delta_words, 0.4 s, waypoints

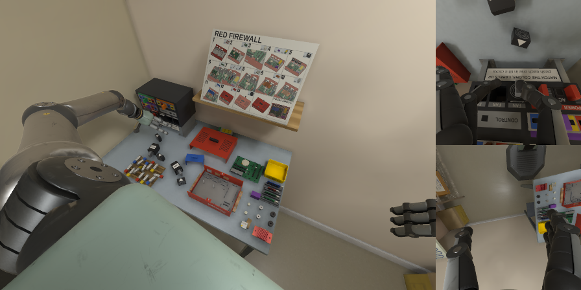R 411 324 45, 0 100 0, -83 0 56, 126, tips 0 -75 145, 23 74 147, 0 74 147, -23 74 147. L -364 650 714, 29 85 44, -84 0 54, 25, tips 0 22 145, 23 -100 131, 0 -21 146, -23 -102 129. Base. Camera 1653, 0 76 64, 100 0 0

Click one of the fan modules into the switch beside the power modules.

R right 1 down 1 away 1 tipaway 0 L right 15 down 1 away 18 cw 1 open 1t500500500i500497497m500500500r500500500 B500500500
